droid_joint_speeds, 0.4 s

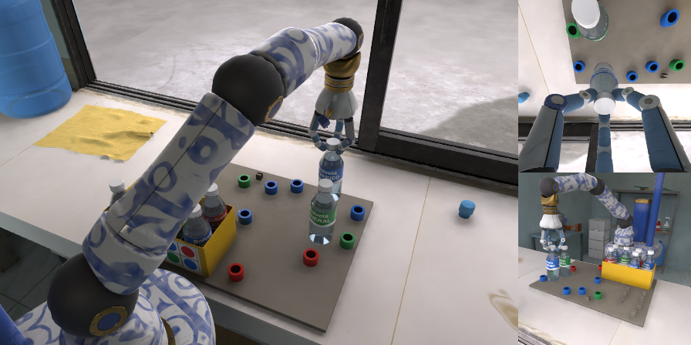R joints 11 48 27 58 -20 77 -65, 653 15 202, 1 0 -100, 23 97 0, 25, tips 0 -21 146, 17 11 147, -17 9 146. Torso joints 589. Base. Camera -18 -388 748, 56 54 -63, 67 -74 -3

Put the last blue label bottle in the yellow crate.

[-0.11, -0.46, 0.08, 0.44, 0.12, 0.02, 0.29, 0.93, 0.000, 0.003, -0.003, -0.003, 0.000, -0.002, 0.000, 0.000, 0.000, 0.000, 0.000, 0.000, 0.000]
